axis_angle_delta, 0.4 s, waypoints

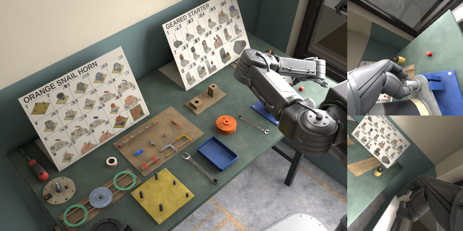R 533 -424 275, 0 0 -100, 97 26 0, 9, tips 15 24 91, 15 55 92, 6 36 62, -9 33 55, -19 34 49. L 461 -122 106, 25 27 -93, -78 62 -3, 12, tips 13 -25 104, 20 -50 105, 6 -50 106, -8 -36 47, -18 -35 43. Base. Camera -299 818 1164, 59 -32 -74, -49 -87 -1

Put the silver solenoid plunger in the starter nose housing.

right position: 0.1 0.0 0.0; rotation: -0.34 0.25 -0.91 0.3; gripper: 0.9; thumb: 0.0 0.0 0.0; index: 0.0 0.0 0.0; middle: 0.0 0.0 0.0; ring: 0.0 0.0 -0.1; little: 0.1 0.0 -0.1
left position: 0.0 0.0 0.0; gripper: 1.4; thumb: 0.0 0.2 0.0; index: 0.0 -0.2 0.0; middle: 0.0 -0.2 0.0; ring: 0.0 0.0 0.0; little: 0.0 0.0 0.0
base: 0.0 0.0 0.0
